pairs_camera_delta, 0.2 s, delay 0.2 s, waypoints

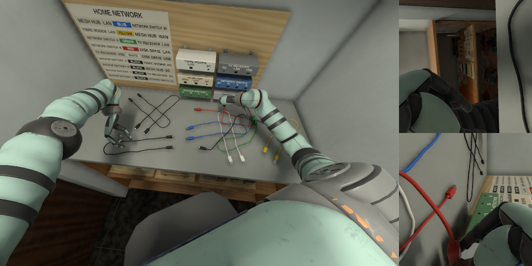R 127 -163 716, -3 -13 99, -99 -13 -5, 3, tips 5 26 105, 14 46 106, 6 38 53. L -303 36 546, 55 69 48, 47 -73 50, 16, tips 12 -19 105, 13 -59 105, 6 -36 63. Base. Head -22 50. Camera 570, 4 -55 -83

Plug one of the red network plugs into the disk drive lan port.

R: position x=+0 y=+1 z=+0 rotation rx=+0.0 ry=+0.0 rz=-0.1 grip=-3 thumb thumb_x=+7 thumb_y=+9 thumb_z=-1 index index_x=+1 index_y=-9 index_z=-3 middle middle_x=+0 middle_y=+0 middle_z=+2 | L: position x=+0 y=+0 z=+0 rotation rx=-0.1 ry=-0.1 rz=+0.3 grip=+1 index index_x=+0 index_y=+0 index_z=+0 middle middle_x=+0 middle_y=+0 middle_z=+0 | base forward=+0 left=+0 turn_left=+0.0 | head pan=+0.1 tilt=+0.0
